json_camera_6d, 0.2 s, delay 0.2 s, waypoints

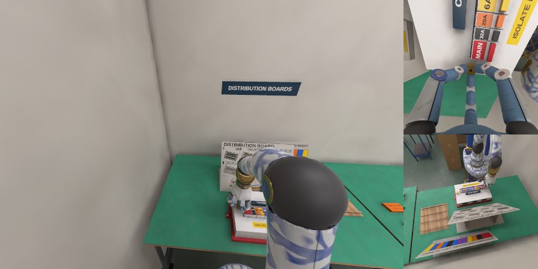R 174 336 647, 0 85 52, -47 46 -75, 15, tips 0 -15 147, 14 8 147, -14 8 147. Base. Camera 722, 0 -86 -51
{"arm": {"position": [0.174, 0.336, 0.647], "rotation": [0.882, 0.243, -0.403, -0.471, 0.458, -0.754], "gripper": 0.015, "thumb": [0.000, -0.015, 0.147], "index": [0.014, 0.008, 0.147], "middle": [-0.014, 0.008, 0.147]}, "base": [0.000, 0.000, 0.000]}

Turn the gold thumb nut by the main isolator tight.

{"arm": {"position": [0.174, 0.337, 0.648], "rotation": [0.679, 0.379, -0.628, -0.734, 0.350, -0.582], "gripper": 0.000, "thumb": [0.000, -0.007, 0.144], "index": [0.004, 0.002, 0.142], "middle": [-0.005, 0.002, 0.142]}, "base": [0.000, 0.000, 0.000]}
